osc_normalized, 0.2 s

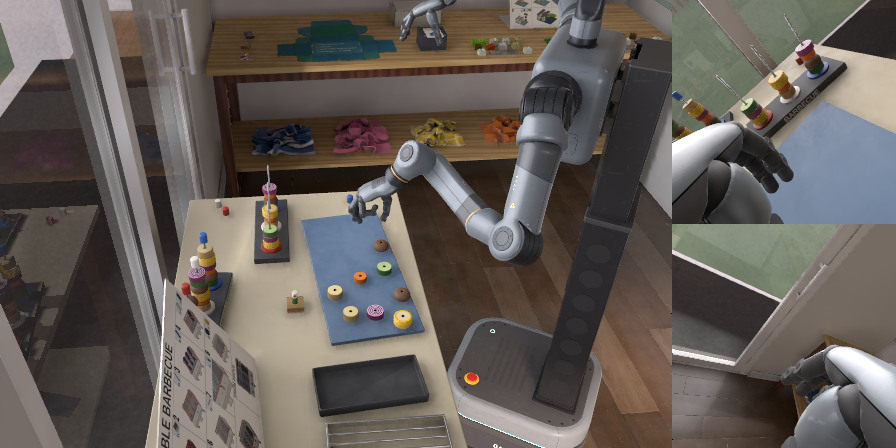R 542 -270 393, 0 0 -100, 100 0 0, 96, tips 17 -13 122, 29 106 123, 6 107 125, -18 107 121. L 451 273 106, 0 0 -100, -90 -44 0, 47, tips 17 -15 124, 26 -78 125, 6 -78 125, -13 -40 66. Base. Camera -119 1554 1121, 38 -71 -60, -89 -46 -1

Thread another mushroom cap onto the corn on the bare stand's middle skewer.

[0.000, 0.000, 0.000, 0.000, 0.000, 0.000, -1.00, 0.000, 0.000, 0.000, 0.000, 0.000, 0.000, 0.000, 0.000, 0.000, 0.000, 0.000, 0.000, -0.144, 0.007, -0.120, 0.000, 0.000, 0.000, 0.02, 0.000, 0.000, 0.000, 0.000, 0.000, 0.000, 0.000, 0.000, 0.000, 0.000, 0.000, 0.000, 0.000, 0.000, 0.000]
